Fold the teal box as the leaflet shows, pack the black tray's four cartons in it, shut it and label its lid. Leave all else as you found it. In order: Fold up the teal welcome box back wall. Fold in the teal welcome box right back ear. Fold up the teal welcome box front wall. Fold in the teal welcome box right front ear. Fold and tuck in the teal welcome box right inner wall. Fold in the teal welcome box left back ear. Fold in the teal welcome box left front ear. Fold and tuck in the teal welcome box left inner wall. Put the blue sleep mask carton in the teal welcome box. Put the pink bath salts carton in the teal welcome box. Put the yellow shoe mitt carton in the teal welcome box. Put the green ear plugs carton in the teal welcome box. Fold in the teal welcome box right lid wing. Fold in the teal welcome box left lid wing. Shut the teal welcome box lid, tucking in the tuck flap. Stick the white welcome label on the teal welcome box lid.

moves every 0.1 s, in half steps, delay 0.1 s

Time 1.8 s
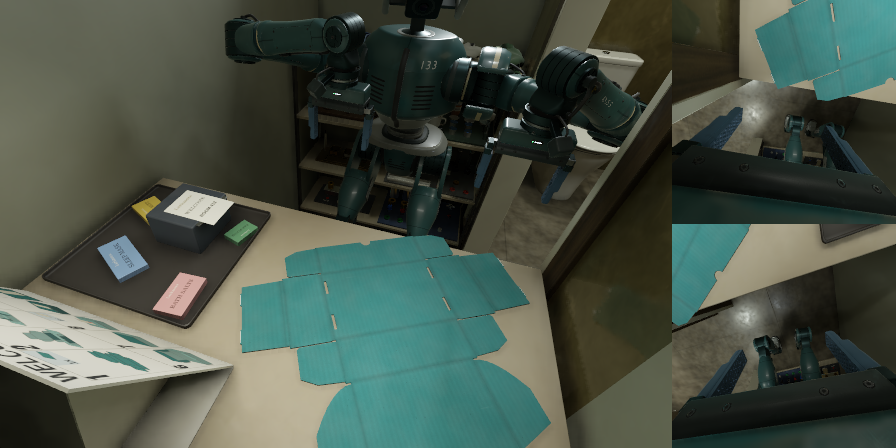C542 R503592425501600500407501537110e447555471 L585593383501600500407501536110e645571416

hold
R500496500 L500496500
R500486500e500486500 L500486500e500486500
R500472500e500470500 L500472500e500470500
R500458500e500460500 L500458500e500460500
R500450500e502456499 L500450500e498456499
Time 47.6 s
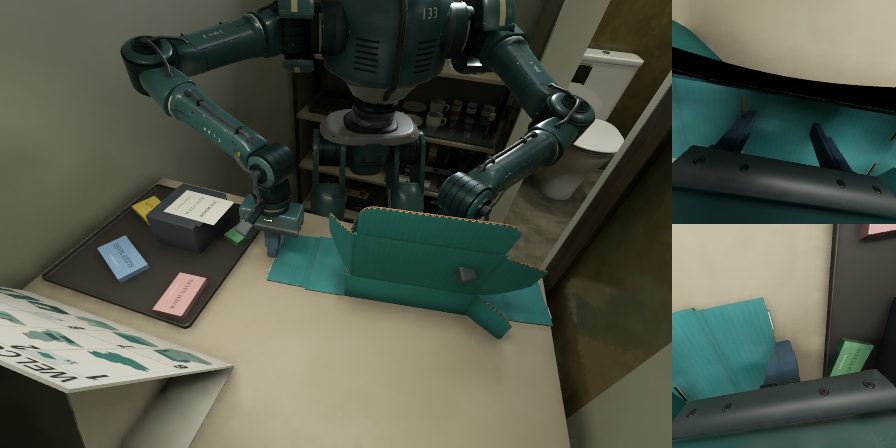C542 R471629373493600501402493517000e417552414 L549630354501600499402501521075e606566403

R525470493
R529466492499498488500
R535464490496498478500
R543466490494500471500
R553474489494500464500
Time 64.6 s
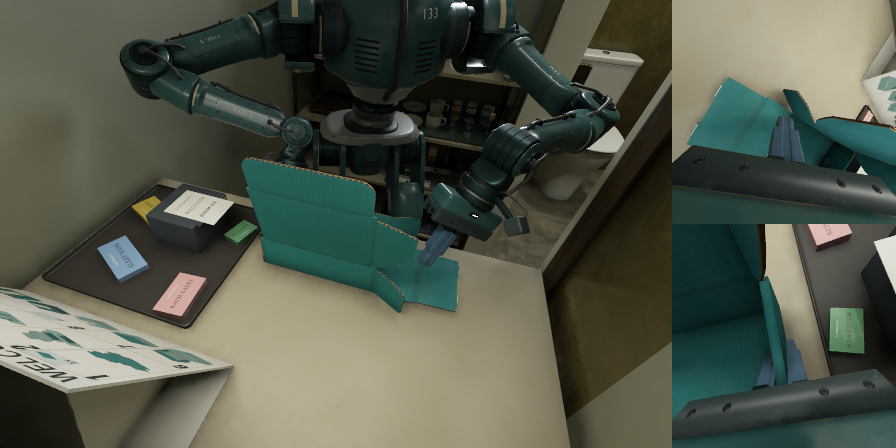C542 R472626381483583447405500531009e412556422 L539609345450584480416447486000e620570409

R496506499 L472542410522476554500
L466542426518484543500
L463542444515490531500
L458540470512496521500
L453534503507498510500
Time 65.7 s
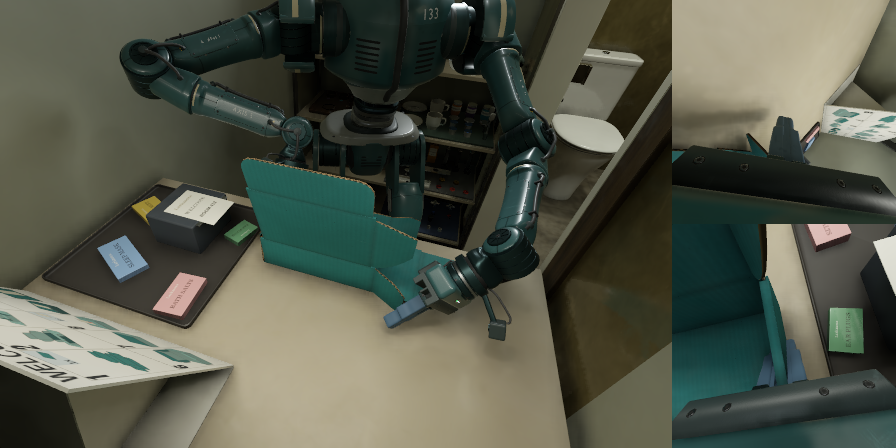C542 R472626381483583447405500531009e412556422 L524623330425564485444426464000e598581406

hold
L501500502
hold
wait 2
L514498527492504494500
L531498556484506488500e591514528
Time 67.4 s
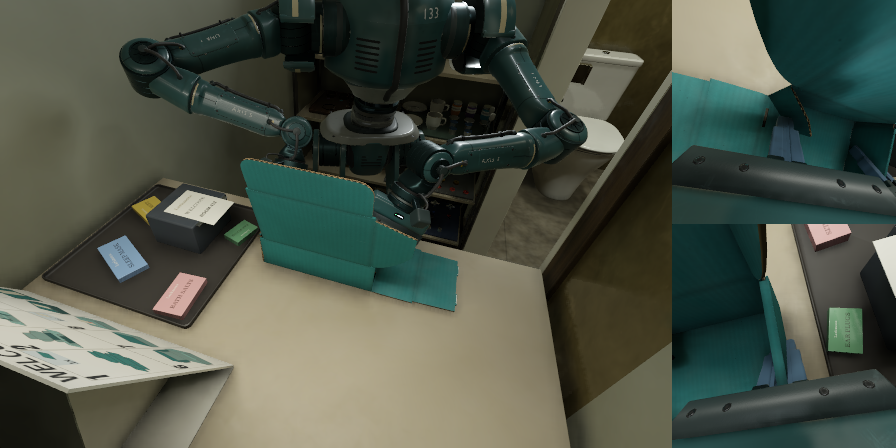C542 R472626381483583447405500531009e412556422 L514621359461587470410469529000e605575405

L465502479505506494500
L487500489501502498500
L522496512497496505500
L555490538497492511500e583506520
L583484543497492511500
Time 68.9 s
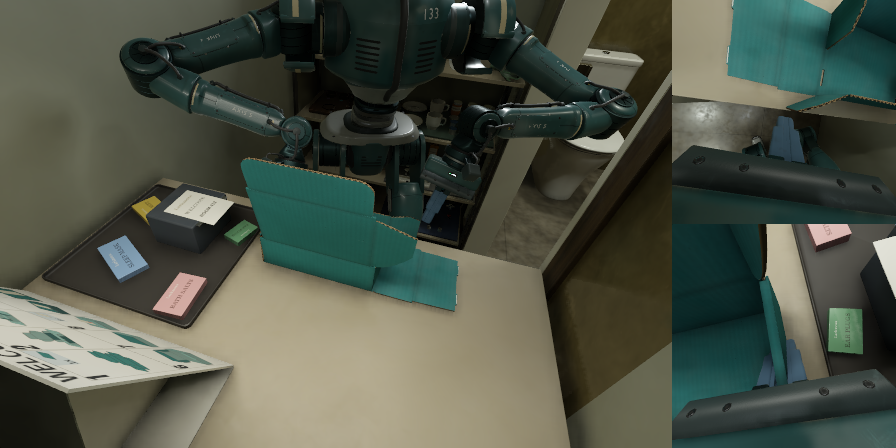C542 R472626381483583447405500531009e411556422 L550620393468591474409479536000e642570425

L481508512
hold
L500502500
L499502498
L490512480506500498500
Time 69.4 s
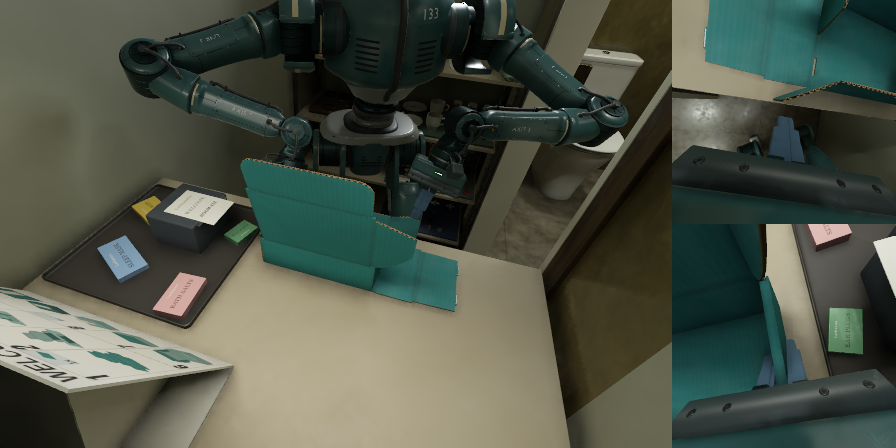C542 R472626381483583447405500531009e411556422 L546622396469591475409479536000e638573422

L477526457512500497500
L475524436515500496500
L485510425515500496500
L477500428513500496500
L461498438512500497500e440488459
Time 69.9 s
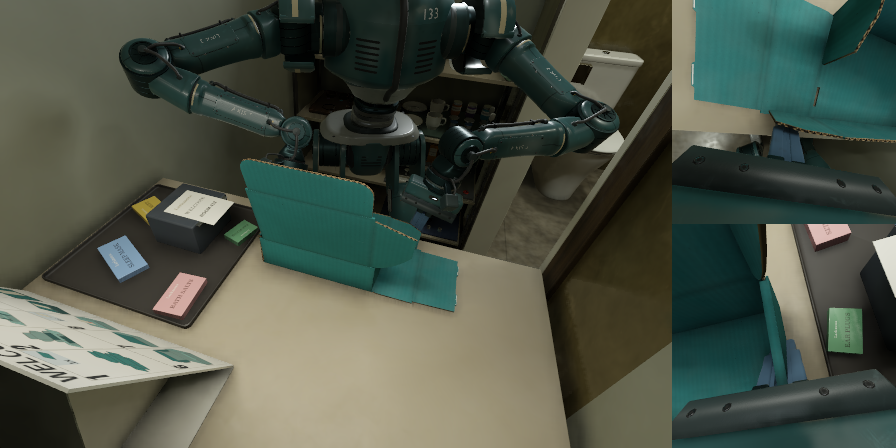C542 R472626381483583447405500531009e411556422 L542626381472595486408478534000e629574416

L442498456510500497500e430490460
R499506498 L428498475508500498500
L426500503510498497500
L431500528510498497500
L446500543508500498500
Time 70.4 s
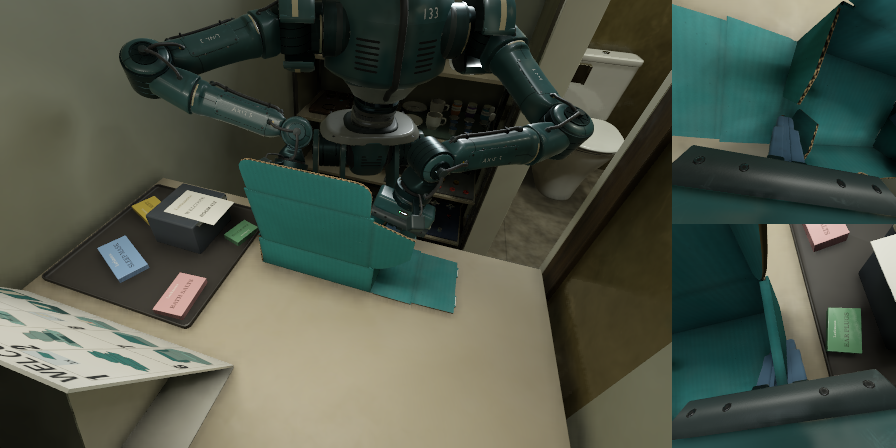C542 R472626381483583447405500531009e412556422 L523626376475597496408477531000e607573405

L464502548508500498500
L481502535
hold
L511498474498500501500
L529494435494500502500
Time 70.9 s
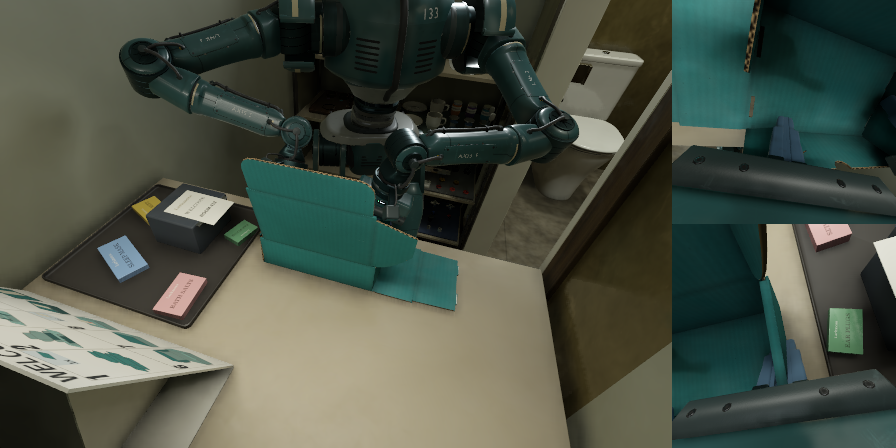C542 R472626381483583447405500530009e411556422 L518626383476597499407477530000e604574405

L553486424492500500500
L575480435491500498500e549476505
L591478447495500491500e551468504
L597480455501500483500e540466503
L601484461504498478500e532470503
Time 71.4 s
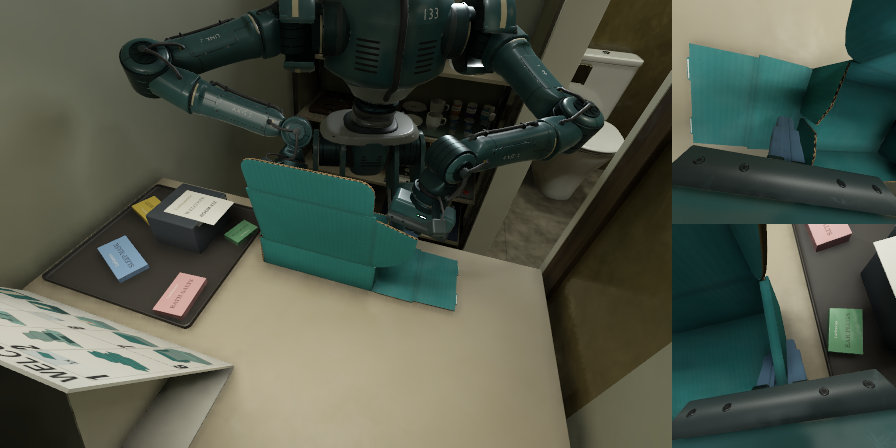C542 R472626381483583447405500531009e411556422 L539621365482598495406485531000e615567405

L602488463504498476500e526474503
L600504465505498476500e520480503
L597522468505498476500e513488502
L571540478503500480500e505502503
L536552488501500489500e496514501
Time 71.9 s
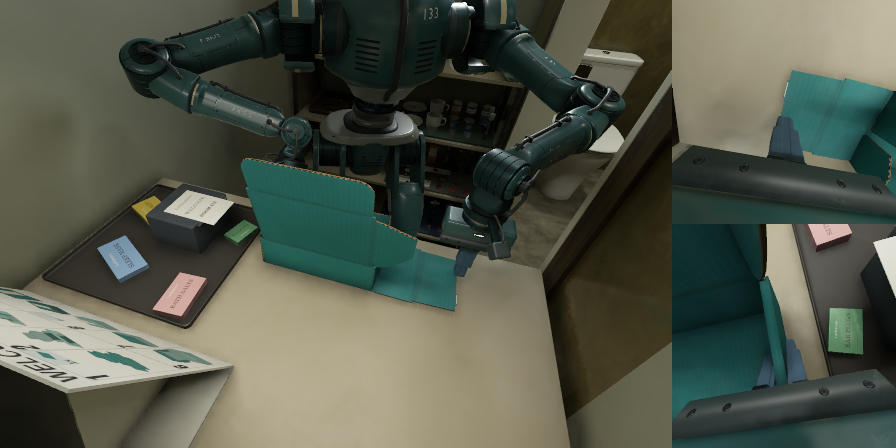C542 R472626381483583447405500531009e411556422 L563623356502600498404502529000e620563406

L511546495
L502532499499500498500
L500516500
hold
hold
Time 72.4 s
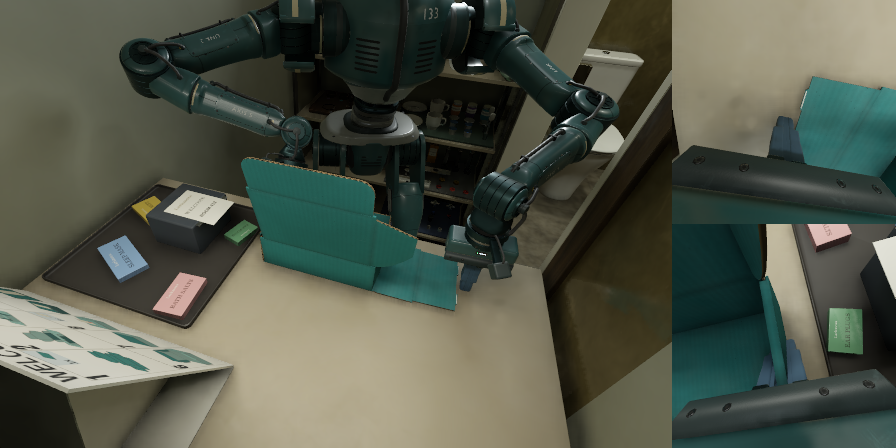C542 R472626381483583446405500531009e412556422 L566630355505600498405505529000e619565407

L492508502
L485506504
L477504509
L474502510
L481492507
L481480506
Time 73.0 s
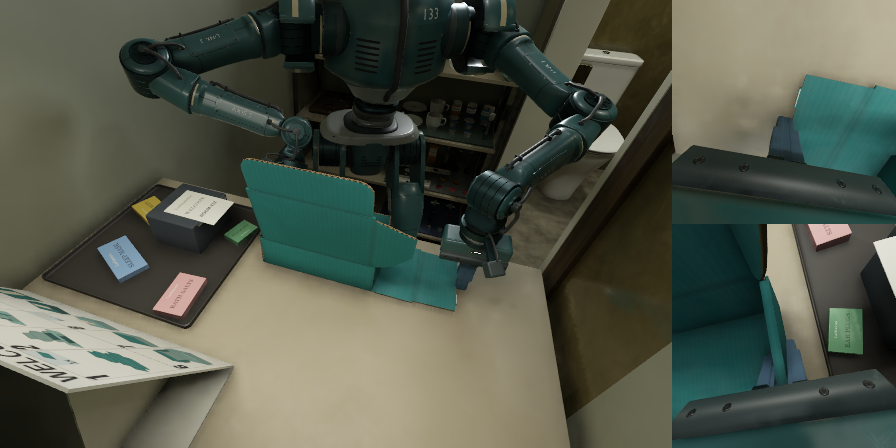C542 R472626381483583447405500531009e411556422 L564630356506600498404506529000e618566406

L481472506
L477470507
L471466508503502512500
L465464510506500519500
L458468514508500529500
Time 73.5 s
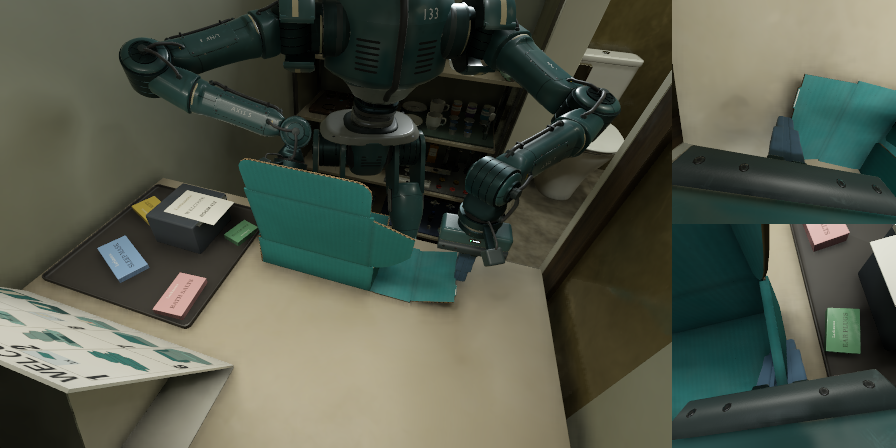C542 R471626382482583447405500531009e411556422 L562623357504600499404505529000e618563405

L450474514510502535500
L438482518512502542500
L435488521515500544515
L448474515509498531500
L456462513504500515533
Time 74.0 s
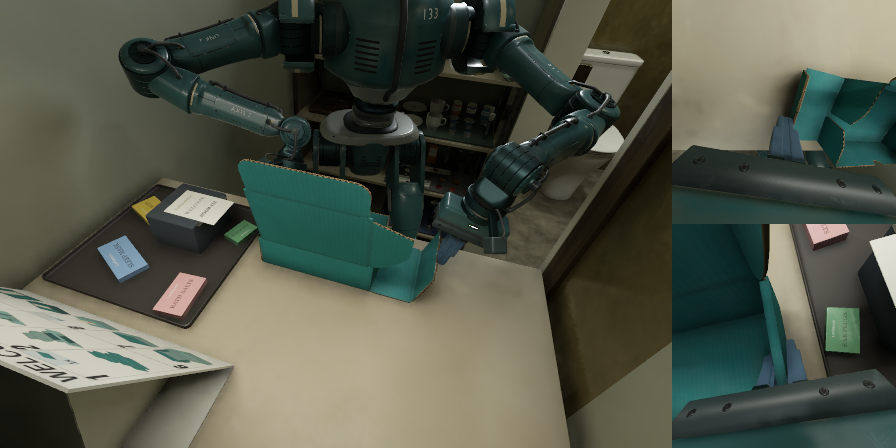C542 R471626382482583448405500531009e411556422 L549615361471595509409470528004e620567407

L458464512e485486490
L461474509e482484488
L474486505
hold
hold
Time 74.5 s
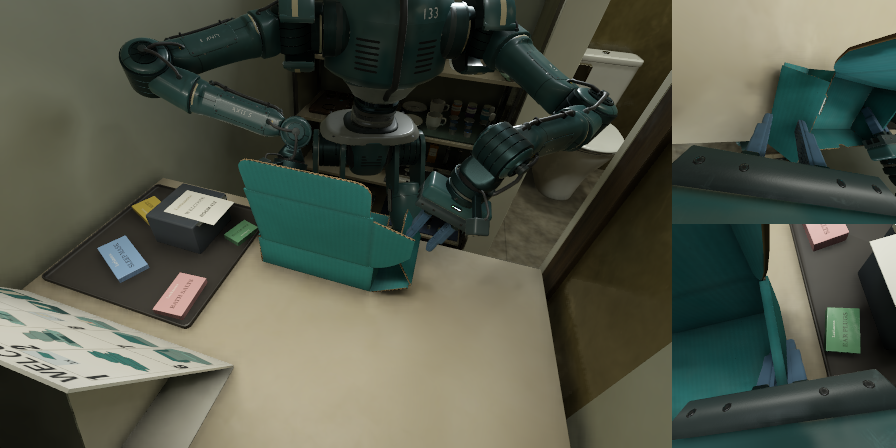C542 R471626382482583448405500531009e411556422 L540608363468594510410466528033e616564405

L486504502494500508515
L474506505489500513529
L473510506489502520500
L476512503491502526531
L480516504494502531500
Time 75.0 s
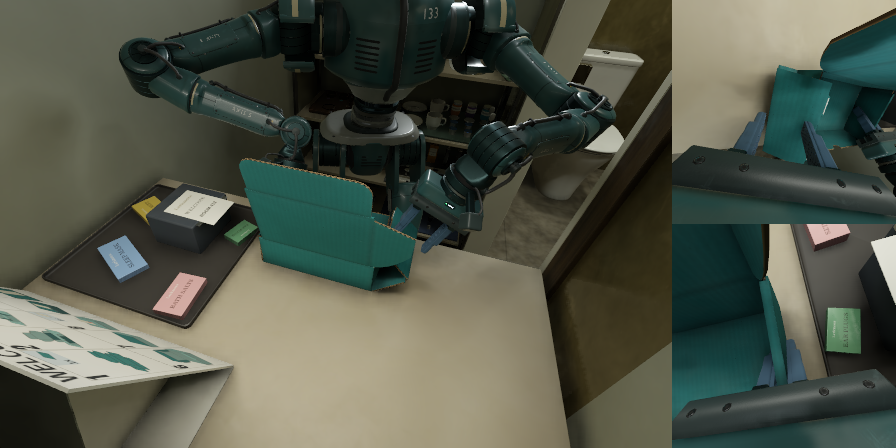C542 R471626382483583447405500531009e411556422 L535610365457590504415458531059e620569408

L480516504495504535506
L466510506491504527500
L451502510485504519483
L443498510479502514500
L448500509476500509494
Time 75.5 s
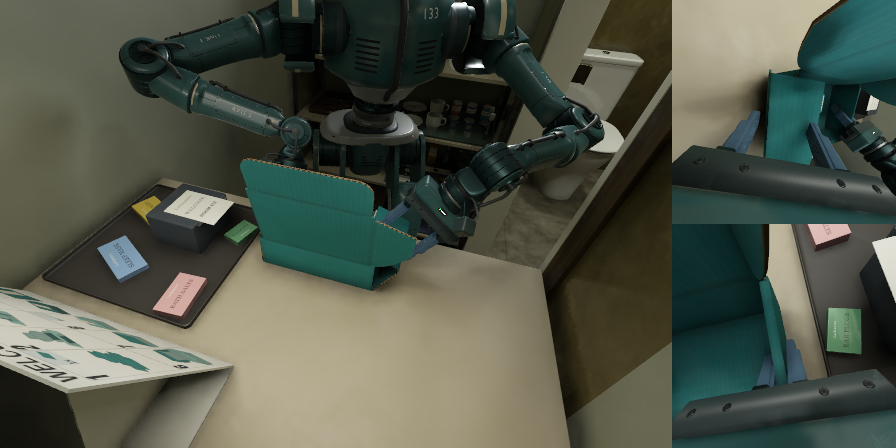C542 R472626382483583447405500530009e411556422 L527612366437578499428442538061e622577412

L464506504473494493500
L479512500472488477495
L491516496472484468500e476474476
L493520496474480466494
L496528495476478465500
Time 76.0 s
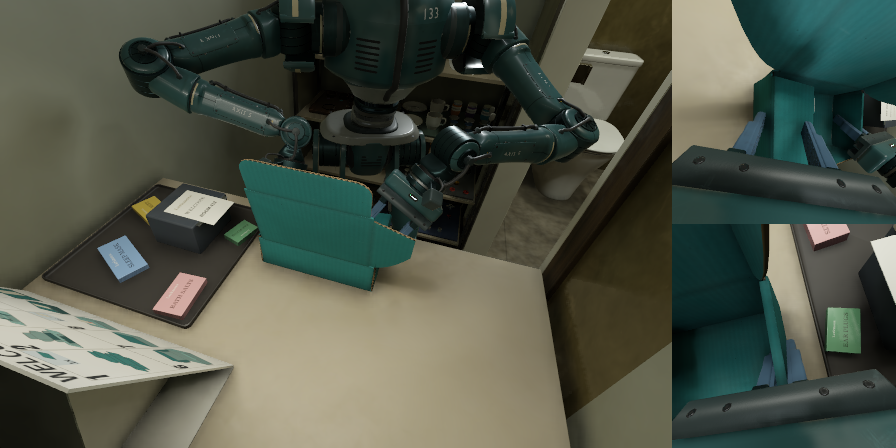C542 R471626382483583448405500531009e411556422 L519613367450582471417465544048e616575409

L497530497477480469500
L498522499486488481500
L498512499
hold
hold
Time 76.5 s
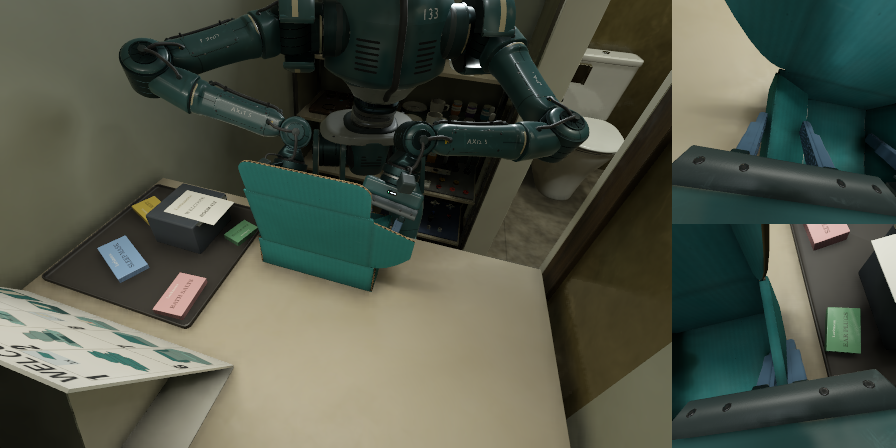C542 R471626382482584448405500531009e411556422 L519617366470583454408487537046e610575406

L504518499495492489494
L508532498487482477490
L510540497486480473500
L508538500490482474481
L508528498495488483500
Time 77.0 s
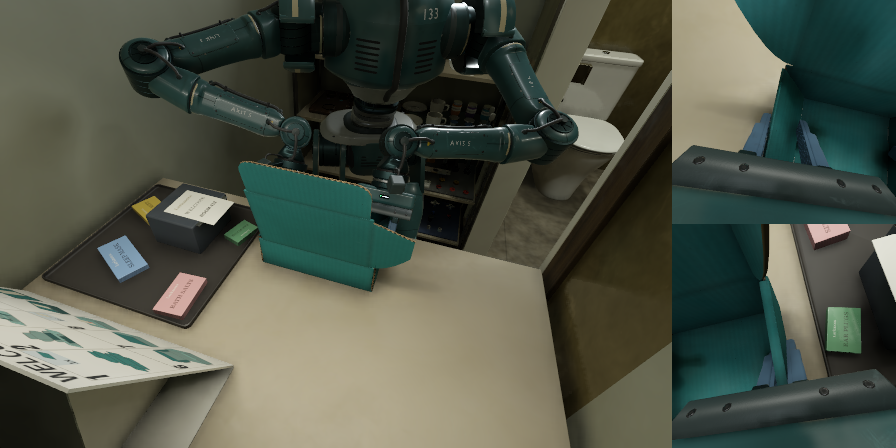C542 R471626382483584448405500531009e411556422 L521622365489582443404505526036e601576405

L501522502500494494490
L497520505503500503490
L499516504504506507490
L501512502506508513490
L502510501506508513490
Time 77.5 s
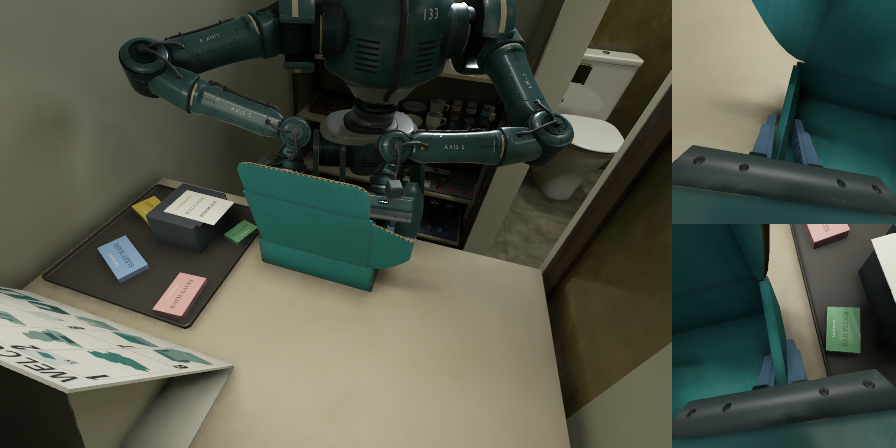C542 R471626382483584448405500531009e411556422 L522623365487582444404504528019e605577406

L504508501505508511491
L504508501505506509492
L504508501502500499493
L504508501499494490494e486494494
L502508501500496492495e486494494
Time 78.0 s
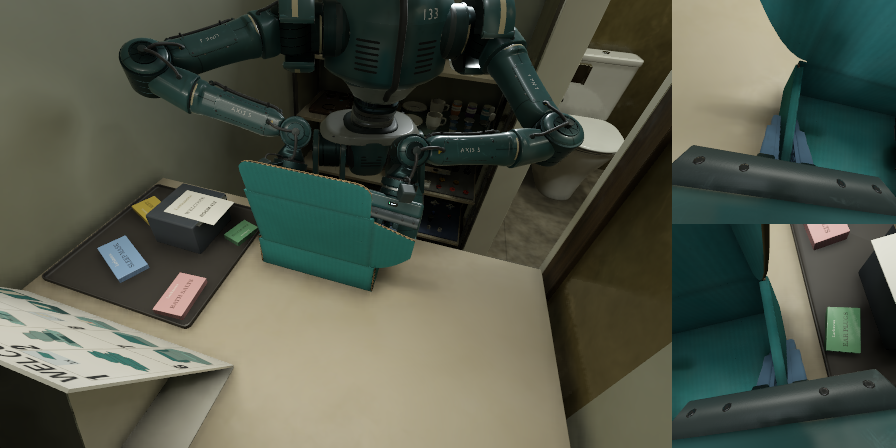C542 R471626382483584448405500531009e411556422 L523624364479581446405497532011e609577407

L500508500501500498495e498498499
hold
hold
hold
hold
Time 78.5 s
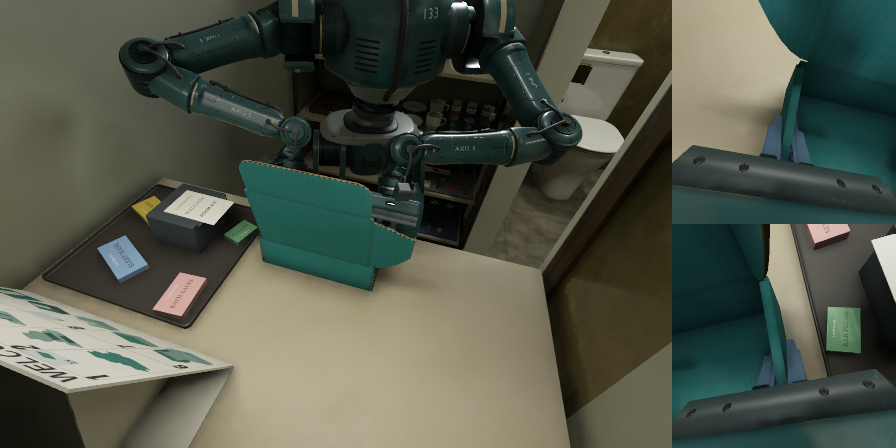C542 R471626382483584448405500531009e411556422 L523624364483581444405500530008e608576407

hold
L500518500502500501506
L501528502
L501536502
L501540502504500499500
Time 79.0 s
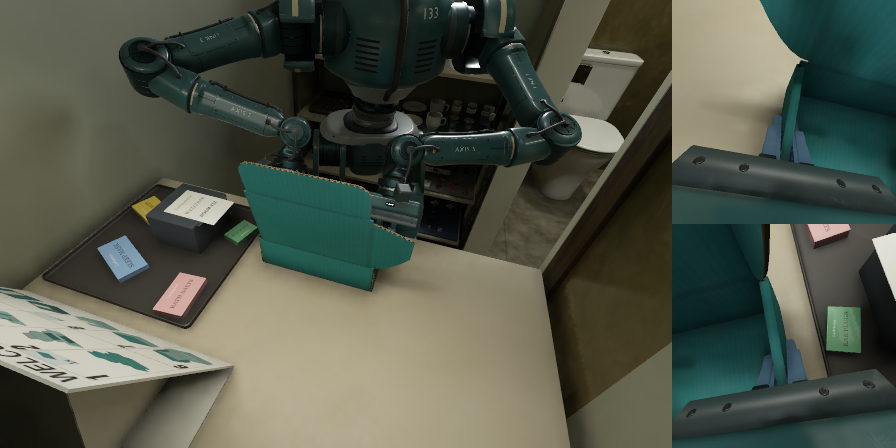C542 R471627382483584449405500531009e411556422 L523624364482581444405500530009e608577407

L501546502
L501550502504500499514
L501548502
L502542499498500501492
hold
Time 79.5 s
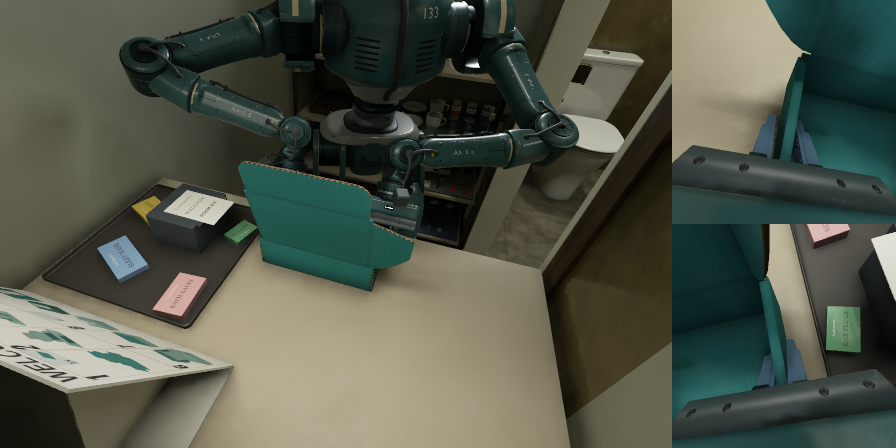C542 R471626382483584448405500531009e411556422 L523626365483583447405499530023e607578407

hold
hold
hold
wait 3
R502502491492498502514 L501524498
R502496491492498502520 L502510499496500501497
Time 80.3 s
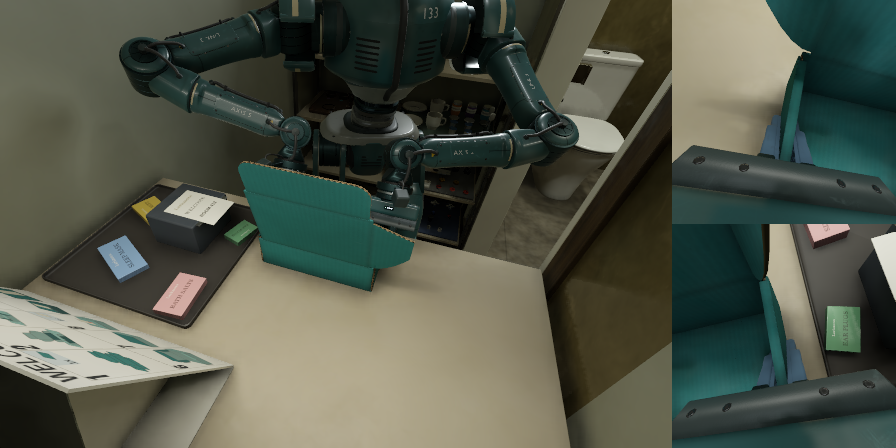C542 R471627382483584449405500531009e411556422 L523627365483583447405500530011e607577407

R500472494 L502506499
R498444494494500502519 L499506498493500504490
R499420498 L499508498
R499412496500498500507 L501510498494498502500
R496436480511488501500 L508512500496486501500
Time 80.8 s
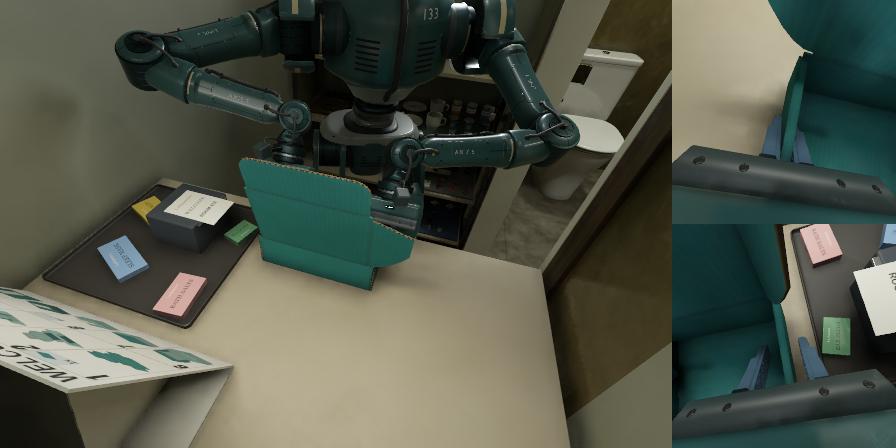C542 R472613381483582446405500530044e409550425 L523626365483583447405500531009e607578407

R494466464521476500505 L516512499498472501500e492510502
R492478459527472499500 L521512502498468501500
R493478460527470499505 L521512502496468501500
R495478462527470499500 L522512504498468499500
R493478460527470499505 L522514504498466499500
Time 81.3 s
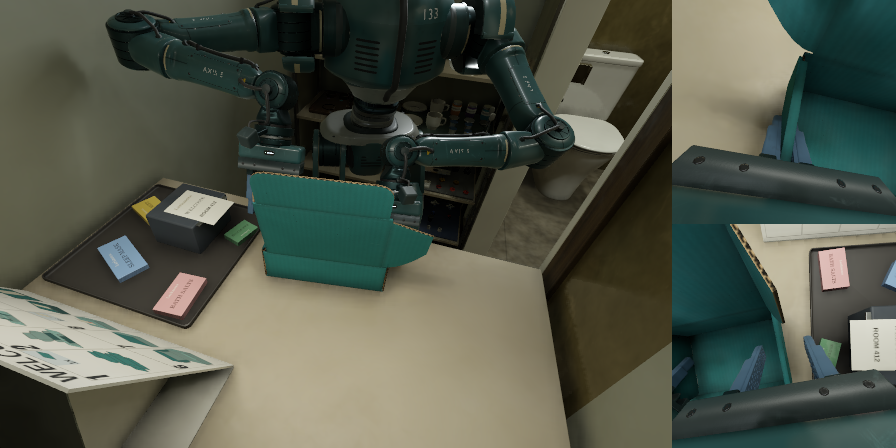C542 R470603372495592461400497507055e407544427 L527626365495583444400500508009e605580407

R493478460527468499500e512480482 L522512504498466499500
R494478464524470497500 L520512505498470499514
R496486478516482498500 L515510502496480499507
L508506500496490499518
L504486501
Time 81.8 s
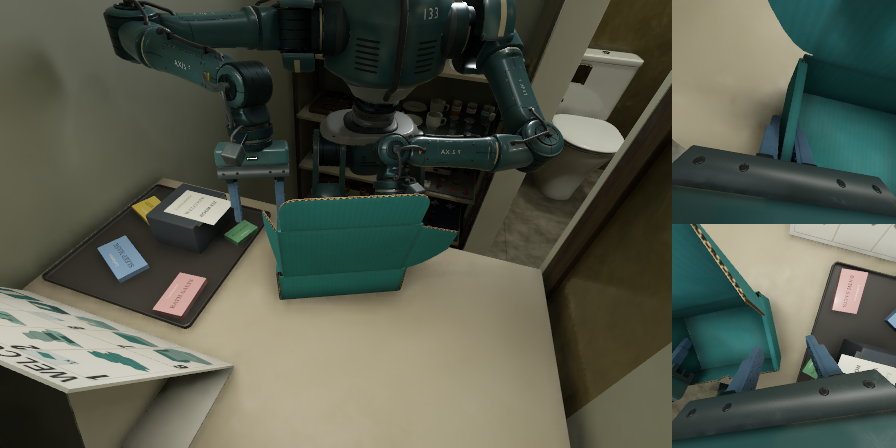C542 R469597364504598480401501484060e410541424 L531626366508583444401499485016e602582408

L502462499498500499517
L501430498e501466483
L504410501502502499504e503456480
L508406506511510503500e516456485
L514408513523520508500e533458491
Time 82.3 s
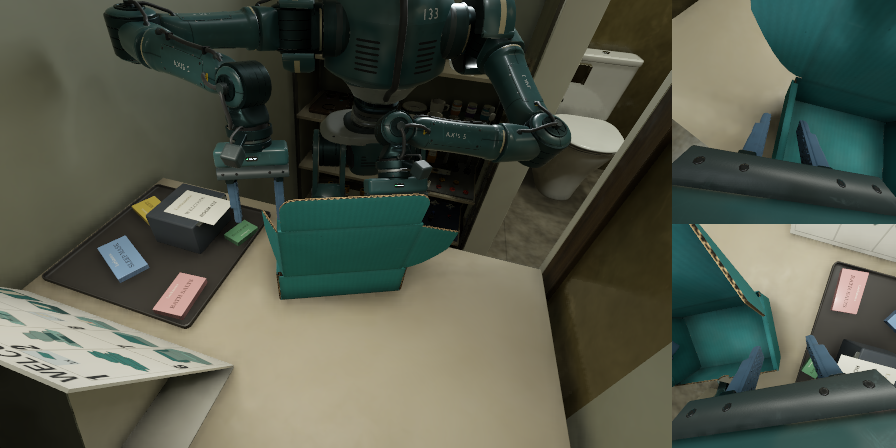C542 R469597364504598480401500484060e410541424 L532612367508582444401499485037e602576405

L520410517530526510500
L521416521530528510500e538452495
L513450515521520507500e526464497
L506484505507508502505
hold
